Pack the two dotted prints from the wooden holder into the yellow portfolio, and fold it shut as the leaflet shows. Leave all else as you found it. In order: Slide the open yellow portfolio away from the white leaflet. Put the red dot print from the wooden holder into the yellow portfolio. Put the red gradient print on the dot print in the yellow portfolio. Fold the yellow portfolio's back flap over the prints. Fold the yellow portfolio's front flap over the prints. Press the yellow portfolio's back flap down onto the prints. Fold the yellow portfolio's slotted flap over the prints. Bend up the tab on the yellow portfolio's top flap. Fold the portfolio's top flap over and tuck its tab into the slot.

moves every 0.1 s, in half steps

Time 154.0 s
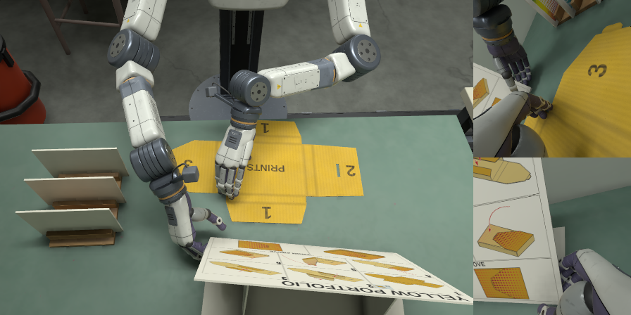C560 R495698314573569500475526407031t515524624i521571625m504570625r488570622l473573609e441668416 L504705357521596485553502585096t514512622i522397625m503404626r487393621l472396602e579673423

Lm501495501
Li504512503m501493501
Lm501491501
Lt505497500m501490500
Lm501488500
Lt505497501i503513503m502486500
Lm502485499
Lm502483499
Lm502481499
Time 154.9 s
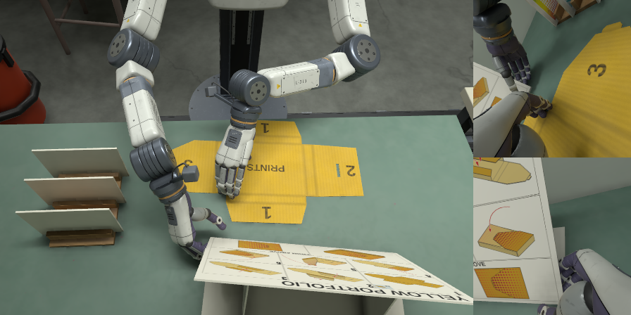C560 R495698314573569500475526407032t515524624i521571625m504570625r488570622l473573609e441668416 L504705358522596485552501585096t514510622i522395625m503402626r487393621l472396602e578673423

Lm502480498
Li502513503m502478497
Lm503477497
Lm503475496
Lm503474495
Lm503473495
Lm504472494
Lm504472494
Li501514504m504471494
Lm504470493
